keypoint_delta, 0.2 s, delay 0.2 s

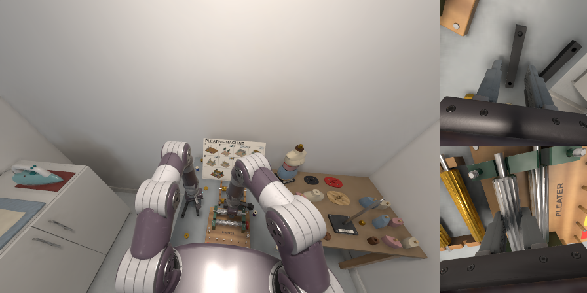R 64 837 336, -1 100 0, -10 0 -99, 26. L -146 867 405, 0 100 0, -97 0 -25, 36. Base. Camera 920, 0 69 72, 100 0 0

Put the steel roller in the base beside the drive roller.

R500509499499501487502501513 L500500500 B500500500
